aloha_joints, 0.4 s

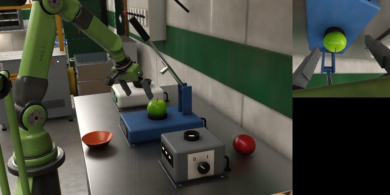R joints -30 14 116 -7 26 -11, 385 219 172, 41 23 -89, -56 83 -4, 104. Camera 114 -936 544, 24 92 -31, 96 -26 -4
[-0.521, 0.252, 2.018, -0.123, 0.449, -0.190, 1.00]

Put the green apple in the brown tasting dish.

[-0.461, 0.374, 1.845, -0.130, 0.540, -0.144, 1.00]
